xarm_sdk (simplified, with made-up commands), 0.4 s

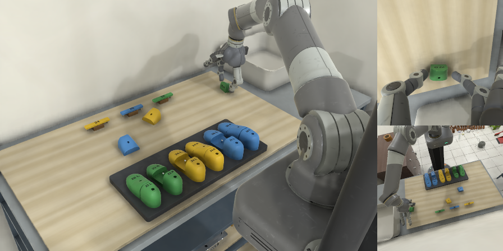R 720 -408 49, 13 -2 -99, 97 -22 13, 56, tips 0 -41 176, 30 125 157, 0 38 178, -30 125 157. Base. Camera -168 576 781, 60 -54 -59, -64 -76 3
arm.set_servo_cartesian([719.7, -408.4, 49.0, 172.4, -0.6, 77.2])
arm.set_gripper_position(312)
arm.move_thumb(0.0, -40.8, 176.0)
arm.move_index(30.3, 124.7, 156.9)
arm.move_middle(0.0, 38.3, 177.9)
arm.move_ring(-30.3, 124.8, 156.7)
base.move(0.0, 0.0, 0.0)

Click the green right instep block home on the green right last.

arm.set_servo_cartesian([718.7, -408.1, 41.1, 172.2, -0.5, 77.2])
arm.move_thumb(0.0, -40.2, 175.5)
arm.move_middle(0.0, 37.7, 177.9)
arm.move_ring(-30.3, 125.3, 156.6)
base.move(-0.2, 0.0, 0.0)
